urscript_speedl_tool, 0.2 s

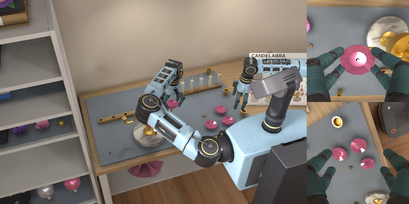R 410 1107 1197, -10 100 1, -12 0 -99, 88, tips 19 -52 131, 19 52 132, -19 51 131, -19 -52 132. L 66 1080 1155, -2 100 -2, -95 -2 -30, 45, tips 19 30 131, 19 -31 131, -19 -32 131, -19 31 131. Base. Camera 1285, -2 68 73, 100 3 0

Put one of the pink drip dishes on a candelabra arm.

speedl(in_tool([0.000, 0.000, 0.000, 0.00, 0.00, 0.00]), a=5) # right
rq_move(52) # right
set_thumb([0.000, 0.000, 0.000]) # right
set_index([0.000, 0.000, 0.000]) # right
set_middle([0.000, 0.000, 0.000]) # right
set_ring([0.000, 0.000, 0.000]) # right
speedl(in_tool([-0.002, -0.004, 0.027, 0.00, 0.00, 0.00]), a=5) # left
rq_move(185) # left
set_thumb([0.000, 0.000, 0.000]) # left
set_index([0.000, 0.000, 0.000]) # left
set_middle([0.000, 0.000, 0.000]) # left
set_ring([0.000, 0.000, 0.000]) # left
set_base([0.000, 0.000, 0.00])
